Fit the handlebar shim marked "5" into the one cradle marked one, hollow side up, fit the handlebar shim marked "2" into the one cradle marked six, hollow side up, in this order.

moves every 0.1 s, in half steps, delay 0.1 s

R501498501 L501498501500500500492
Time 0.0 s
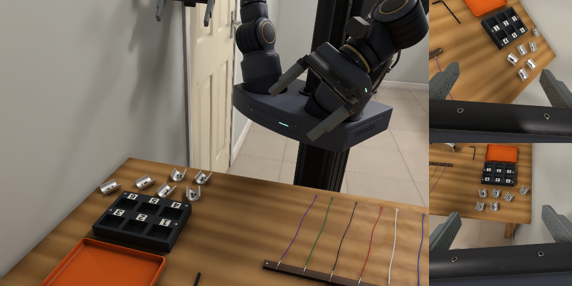C528 R480525463486567427401493512110e528468571 L534555385427567489454463581110e616467438

L493500504500498500500
L483502509500496500484
L461506518499490501500
L436510527499484501487
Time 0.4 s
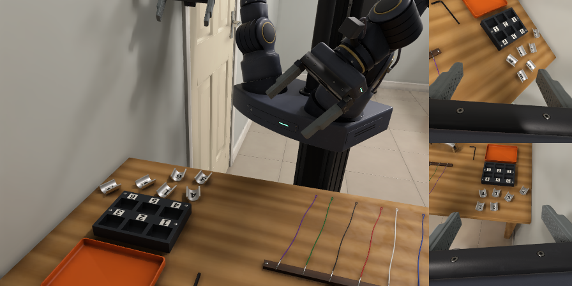C528 R480525463486567427401493512110e528468571 L530556386427567486452463580094e615467437

L416516533499480501500
L406520535499480501492
L405524537499480499500
L403528538497482497492
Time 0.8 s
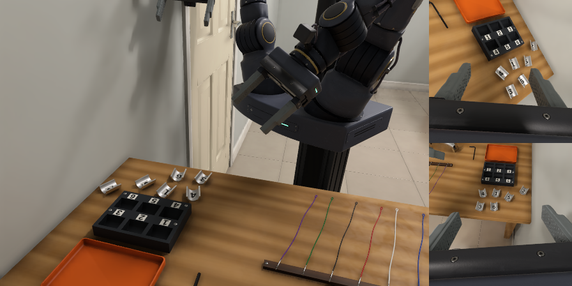C528 R480525463486567427401493512110e528468571 L511560393430567476441464572079e607469428

L403530535494486494500
R501500501 L405536531491490492492e401536436
L413550528490498485500
L423562523490504479493
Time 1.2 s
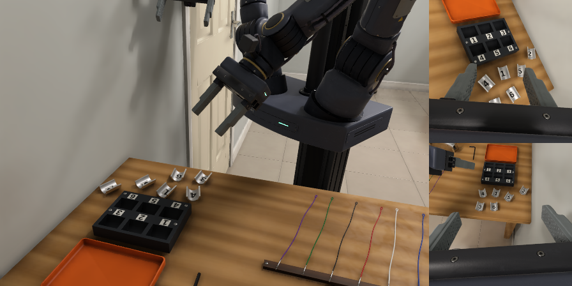C528 R480526463486567427401493512110e528468571 L491569400437570468434472570063e587476415

L428566520491508475500
L430568525494506472492
L427570530495500473500
L427566533498494476500
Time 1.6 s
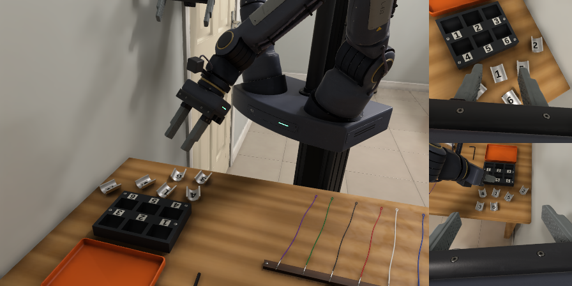C528 R480526463486567427401493513110e528468571 L476583404450579466432489573048e564485412

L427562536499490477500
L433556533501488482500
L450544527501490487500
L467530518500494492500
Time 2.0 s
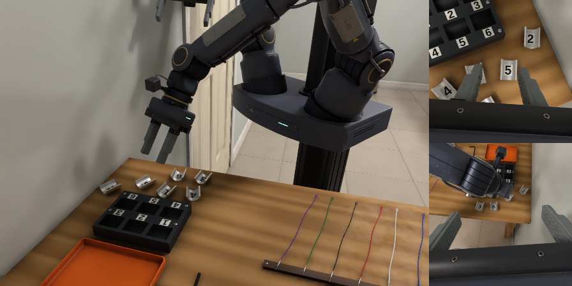C528 R479526463486567427401493512110e528468571 L462596411464586463426498567048e544498416

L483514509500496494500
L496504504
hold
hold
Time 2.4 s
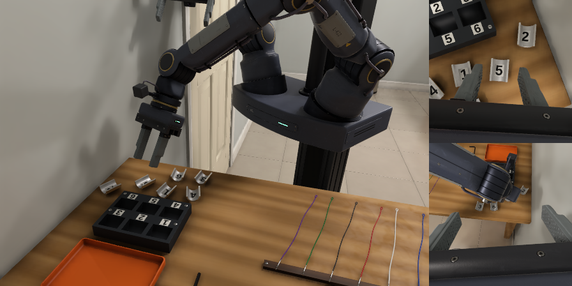C528 R480526463486567427401493512110e528468571 L460598413468587462425501566048e540501417

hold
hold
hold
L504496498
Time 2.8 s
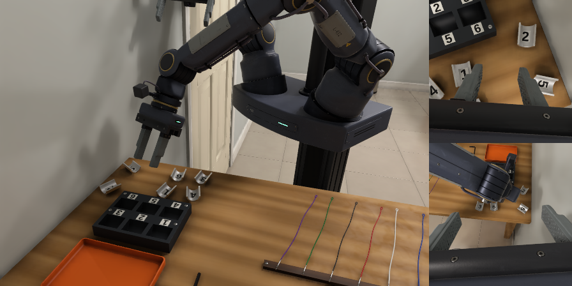C528 R479526463486567427401493512110e528468571 L460598412467587462425500566048e540501417

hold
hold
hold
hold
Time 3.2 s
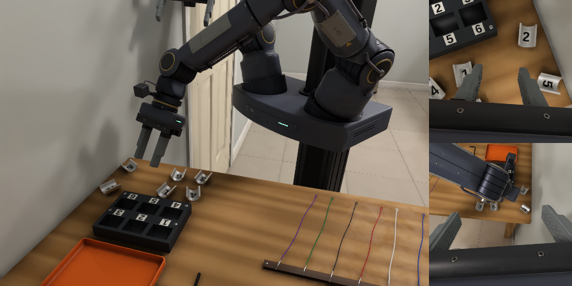C528 R479526463486567427401493512110e528468571 L460598412467587462425500566048e541501417

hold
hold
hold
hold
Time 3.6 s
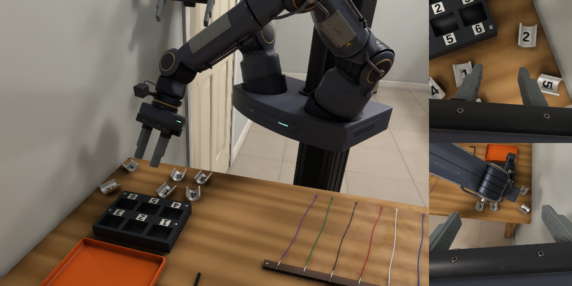C528 R479526463486567427401493512110e528468571 L460598412467587462425500566048e541501417

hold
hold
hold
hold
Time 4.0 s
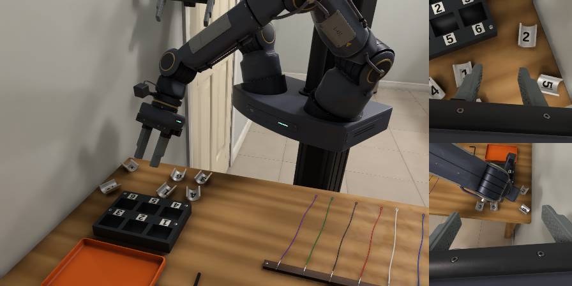C528 R479526463486567427401493512110e528468571 L460598412467587462425500566048e541501417

hold
L500498503500504503500
L499498504500510503500
L497498503500520500500
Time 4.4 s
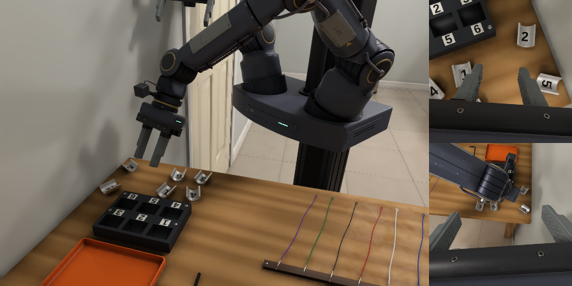C528 R479526463486567427401493512110e528468571 L460598413465586463427500568048e541501417

L494498506500528500500
L492498509499534501500
L490500510500538503500
L490500513501540501500
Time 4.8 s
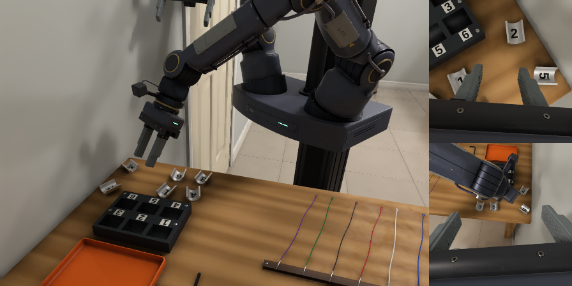C528 R479525463486567427401493512110e528468571 L458598414458586472444500583048e544501413

L489498512501540501500
L486498515500540503500
L486498517500538503500
L486498517500538503500
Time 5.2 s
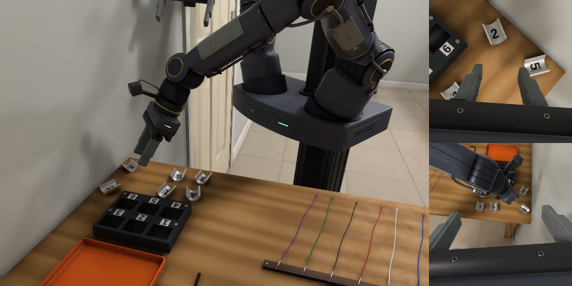C528 R480526463486567427401493512110e528468571 L455598417450586485470499595048e547504407

L486498517500538500500
L488500516500540500500
L486498517500540503500
L488498516500538503500
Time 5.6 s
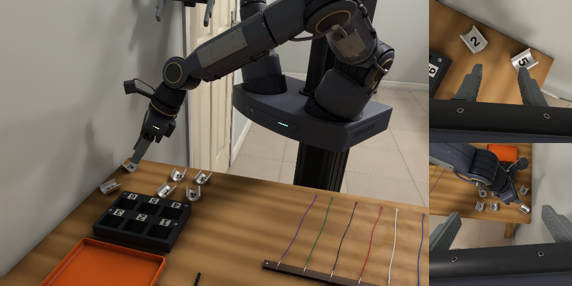C528 R479526463486567427401493512110e528468571 L452598420448585500498499600048e549510401

L488498516500538503500
L489500517501540501500
L489500517501538501500
L489498517499540501500
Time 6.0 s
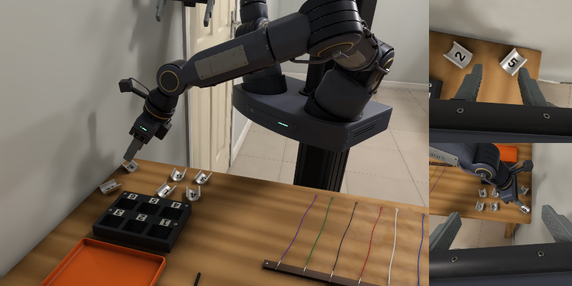C528 R480526463486567427401493512110e528468571 L449598424449585515525499597048e550520395

L489498517499540501500
L491498516500538503500
L492500514500538503500
L493498513500538503500
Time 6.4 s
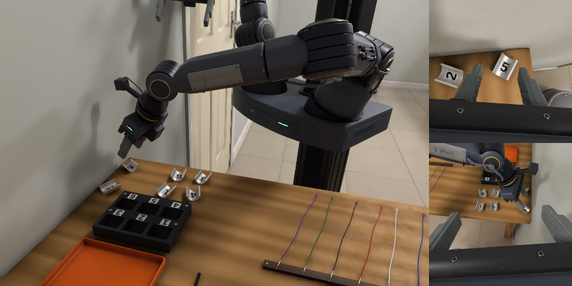C528 R480526463486567427401493512110e528468571 L447598427454584528551500586048e548530393

L495498514501540501500
L497498511500536500500
L500500508499532501500
L500498506500524503500
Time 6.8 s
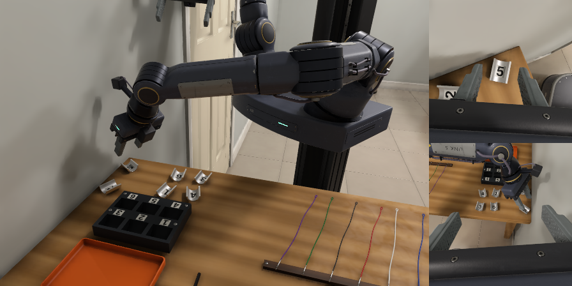C528 R479526463486567427401493512110e528468571 L446598429462584539571500570048e545538394

L500498503499516501500
L500498503500508500500
hold
hold
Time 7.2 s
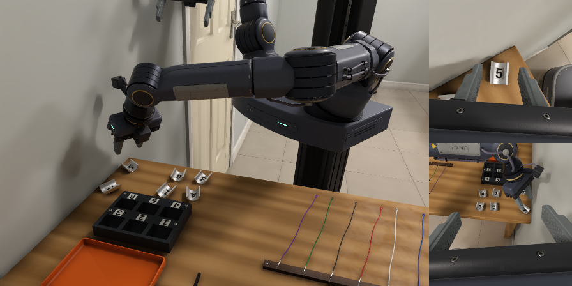C528 R479526463486567427401493512110e528468571 L446598430465584542577500564048e544539395

L503498500
L503500500
L503506500
L503514500
L501524501
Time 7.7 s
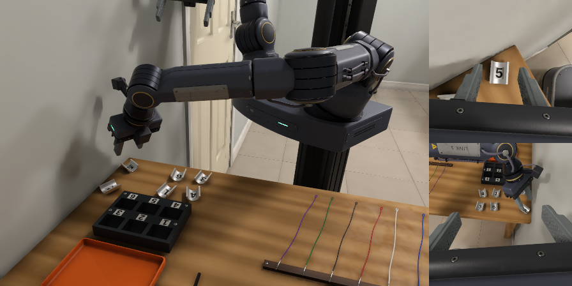C528 R480525463486567427401493512110e528468571 L446599429465584542577500564048e544540395

L501530501
L503532500499498499500
L503530500
L501526501
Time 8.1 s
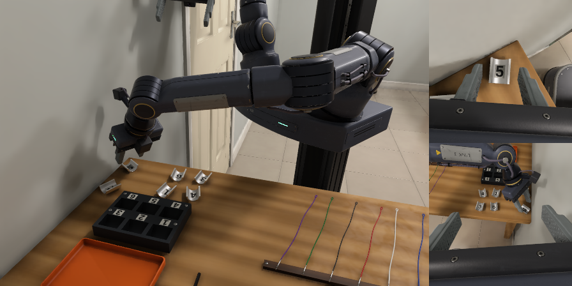C528 R480526463486567427401493512110e528468571 L446606429465584541576500565048e543543395

L501520501
L503510500
hold
L501500501
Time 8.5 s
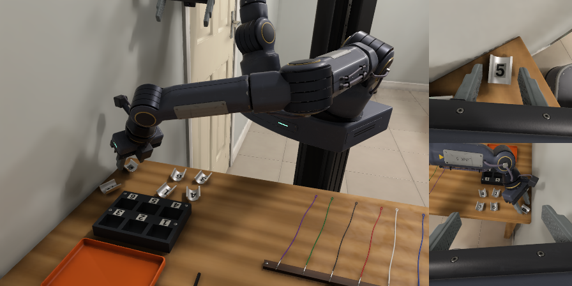C528 R480526463486567427401493512110e528468571 L446609429465584541576500565048e543545395

L501498501500500500475
hold
hold
hold
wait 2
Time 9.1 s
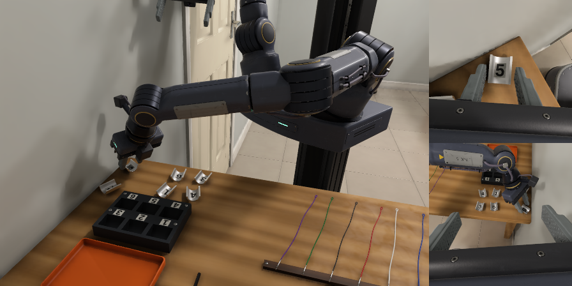C528 R480526463486567427401493512110e528468571 L446609429465584541576500565031e543545395

hold
hold
hold
L500498500500500500490
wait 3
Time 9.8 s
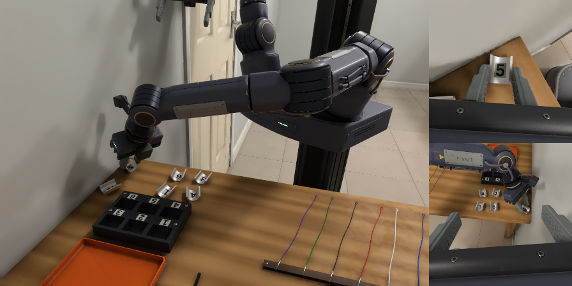C528 R480526463486567427401493512110e528468571 L446609429465584541576500565031e543545396

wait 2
L503492500
L503484500
L504472496
L507464490500496503500
L515458476501490501500
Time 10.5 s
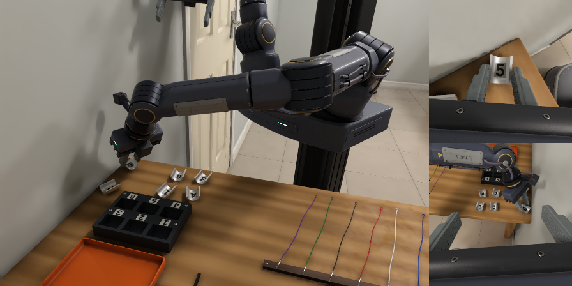C528 R479526463486567427401493512110e528468571 L446605429465584541576500565031e544542394

L521456457500486500500
L529462437500482500500
L538468423500478500500
L546478408500476500500
